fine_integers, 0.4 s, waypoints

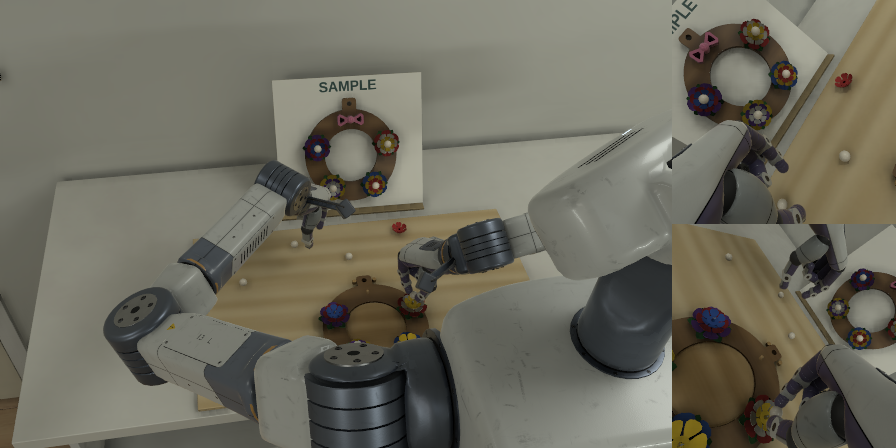R 467 32 72, 0 0 -100, 86 51 0, 2, tips 15 35 124, 16 58 126, 7 45 67, -9 41 59, -21 40 54. L 626 185 78, 0 0 -100, -87 50 0, 21, tips 15 -22 124, 15 -73 125, 7 -43 74, -10 -40 66, -22 -39 60. Base. Camera -257 317 1006, 69 -13 -71, -16 -99 3
46742,3220,7208,15574,27244,-13,174,1512,3477,12419,1613,5834,12566,654,4467,6658,-950,4098,5935,-2136,4043,5412,62634,18519,7785,15761,-27155,-64,2133,1455,-2167,12422,1523,-7289,12526,661,-4312,7373,-952,-3997,6569,-2163,-3898,5965,0,0,0

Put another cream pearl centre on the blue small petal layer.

46742,3169,7187,15712,27166,-8,0,1562,3989,12292,1676,5310,12427,653,4461,6639,-956,4110,5903,-2076,4009,5447,66200,21900,6753,15689,-27296,-75,2153,1465,-2147,12423,1519,-7253,12524,659,-4330,7346,-955,-3991,6563,-2131,-3996,5841,0,-62,1
